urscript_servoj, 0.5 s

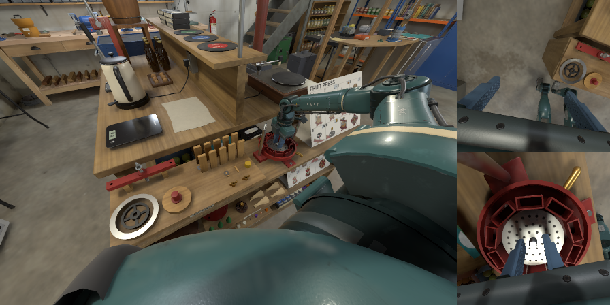R joints 91 77 -119 77 -83 62 -76, 404 -557 51, 0 0 -100, -96 28 0, 30. L joints 132 49 -115 80 -65 102 -152, 482 332 408, 0 0 -100, 0 -100 0, 110. Torso joints 370. Base. Head -35 46. Camera 95 -46 558, 56 -40 -72, -58 -82 0
servoj([1.5803, 1.3383, -2.0783, 1.3357, -1.4479, 1.0898, -1.3188]) # right
rq_move(186) # right
servoj([2.3068, 0.8586, -2.0121, 1.4007, -1.1392, 1.7872, -2.6566]) # left
rq_move(0) # left
set_torso([0.370])
set_base([0.000, 0.000, 0.0000])
set_head([-0.6143, 0.8079])

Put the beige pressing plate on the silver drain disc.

servoj([1.7385, 1.5133, -1.9753, 1.6253, -1.5793, 1.3321, -1.1877]) # right
set_base([0.000, 0.000, -0.0002])
